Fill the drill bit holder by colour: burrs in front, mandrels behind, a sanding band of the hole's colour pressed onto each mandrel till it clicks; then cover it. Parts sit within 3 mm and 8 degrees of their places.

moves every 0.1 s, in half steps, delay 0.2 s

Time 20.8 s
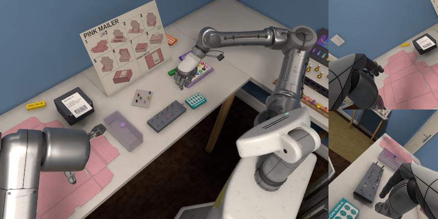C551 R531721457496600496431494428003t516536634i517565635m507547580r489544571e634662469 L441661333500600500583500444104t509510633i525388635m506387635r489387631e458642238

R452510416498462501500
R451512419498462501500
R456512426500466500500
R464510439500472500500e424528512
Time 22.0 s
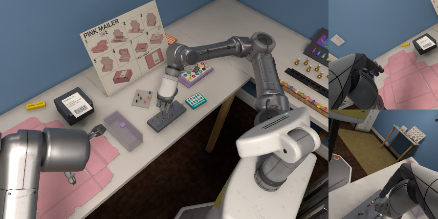C551 R515725431498600494466494406003t516536634i517565635m507547580r489544571e606676477 L440662333500600500583500444104t509510633i525388635m506387635r489387631e458642238

R507534497500500504500
R502522499
hold
hold
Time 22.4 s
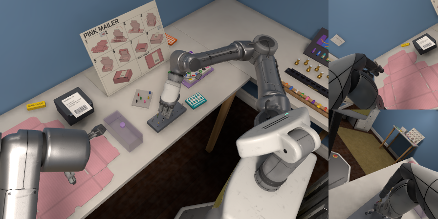C551 R517733430493600493466491406003t516536634i517565635m507547580r489544571e610680477 L440662333500600500583500444104t509510633i525388635m506387635r489387631e458643238

R501498497t500502500
Rt501505500i500496500
Rt501505500
Rt501505500i500496500
Rt501505500i501496500
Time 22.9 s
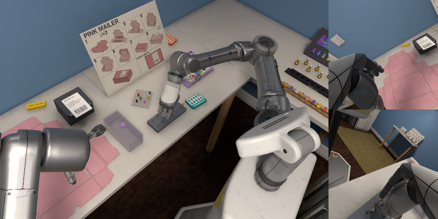C551 R517733430493600493466491406000t517539634i517563635m507547580r489544571e610680477 L440662333500600500583500444104t509510633i525388635m506387635r489387631e458643238

Rt501504500i501496500
R502498499t500500499i500497500
Rt500504498i500496498m500500499
Rt501509497i501492497m500500497r500500497
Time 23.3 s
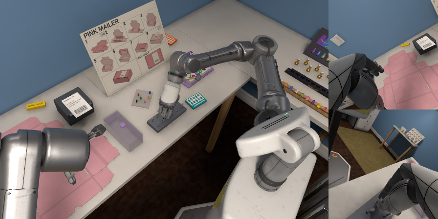C551 R517733430493600493466491406000t517543635i518560636m507547580r489544571e610680477 L440662333500600500583500444104t509510633i525388635m506387635r489387631e458643238

Rt501513496i502490496m500500496
Rt501512496r500500497
Rt501510496m500500497r500500497
Rt501510496m500500497r500500497
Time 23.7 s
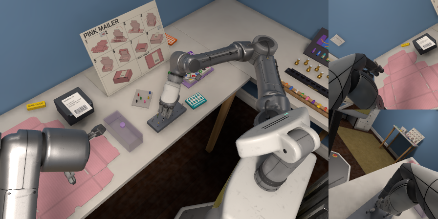C551 R517733430493600493466491406000t518544634i518559635m507547577r489544568e610680477 L440662333500600500583500444104t509510633i525388635m506387635r489387631e458643238

Rt501510497m500500497r500500497
Rt501510497m500500497r500501497
R502496499t500509497m500500497r500501497
R502482499t501508497i501492497m500500497r500501497
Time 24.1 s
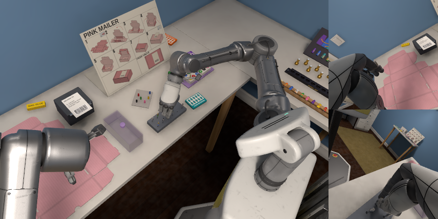C551 R517733430493600493466491406000t518544634i518559635m507547574r489544565e610680477 L440662333500600500583500444104t509510633i525388635m506387635r489387631e458643238

R503466501500502500500t501507498i501493498m500500497
R510446513500510500500t501506498i501494498m500501497r500501498
R520438530500520500500r500501499
R536448556499530498500t501505498i501494498m500501500r500501500
